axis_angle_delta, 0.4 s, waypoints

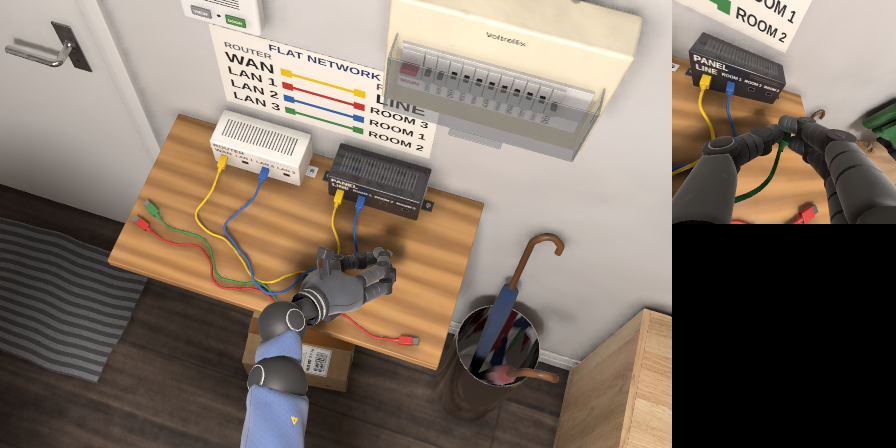R 542 -834 117, 61 -60 -52, -43 -80 42, 0, tips 0 -12 176, 15 2 175, -15 16 179. Base. Camera 34 -766 1432, 40 0 -91, 0 -100 0

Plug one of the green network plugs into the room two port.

position: 4.7 1.1 -2.5; rotation: 0.04 0.14 0.99 18.0; thumb: 0.0 1.1 -0.4; index: 0.0 -0.1 0.0; middle: 0.0 -1.5 -0.6
base: 0.0 0.0 0.0
